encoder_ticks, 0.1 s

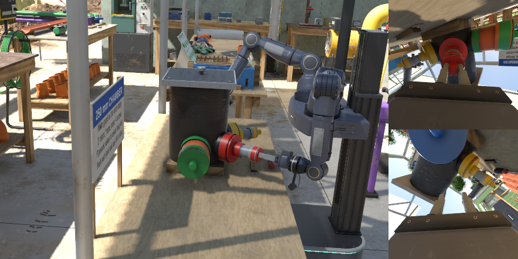R joints 19 68 5 84 63 77 -11, 505 -44 867, 0 100 0, -77 0 -64, 43. L joints 74 64 -7 91 74 93 -15, 340 444 776, 86 -51 1, 48 81 34, 22. Torso joints 496. Base. Camera 547 2185 1420, 4 -95 -30, -100 -6 4
2262,2822,2101,2998,2769,2924,1927,43,2885,2778,1971,3082,2891,3107,1878,22,496,0,0,2048

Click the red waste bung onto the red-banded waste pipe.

2263,2824,2101,2994,2768,2926,1930,43,2864,2781,1987,3092,2908,3088,1873,0,496,0,0,2049
